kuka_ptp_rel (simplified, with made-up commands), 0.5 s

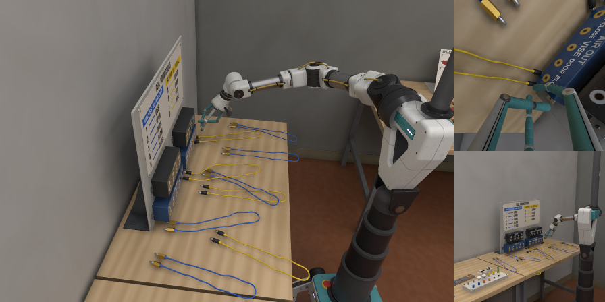R joints 51 69 -61 77 74 -50 7, 664 -620 63, 50 0 -87, 87 0 50, 35, tips 0 41 169, 14 7 200, -14 7 200. Torso joints 450. Base. Camera 672 849 1052, -7 -79 -61, -100 6 3

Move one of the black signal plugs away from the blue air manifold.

PTP_REL {A1 1.27, A2 -5.97, A3 -1.24, A4 -12.40, A5 7.77, A6 1.99, A7 -17.43}
GRIP(34.9)
